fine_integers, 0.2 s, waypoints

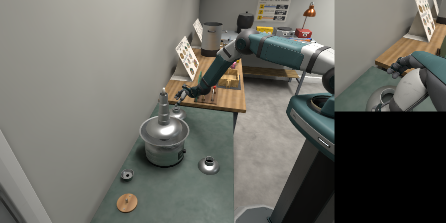R 442 -625 117, 63 -13 -77, -20 -98 0, 71, tips 15 4 124, 24 89 125, 7 90 125. Base. Camera 653 494 785, -11 -83 -55, -99 14 -1
44210,-62466,11688,28765,-2984,10420,7107,1485,361,12410,2413,8947,12522,666,8990,12508,0,0,0

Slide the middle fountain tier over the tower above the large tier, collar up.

43737,-64079,9079,28725,-3116,10405,7097,1469,383,12411,2412,8936,12534,667,8945,12507,13,0,-1
